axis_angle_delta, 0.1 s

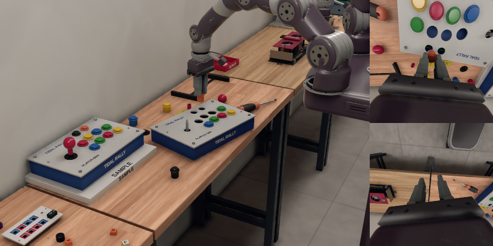R 256 -427 251, 0 0 -100, -26 97 0, 32. L 545 62 132, 0 1 -100, 21 98 1, 19. Base. Camera -302 1646 893, 45 -78 -44, -87 -50 -1

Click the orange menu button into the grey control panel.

right position: 0.0 0.0 0.0
left position: -0.1 -0.9 -2.2; rotation: -0.16 -0.12 -0.98 2.8; gripper: 0.0
base: 0.0 0.0 0.0
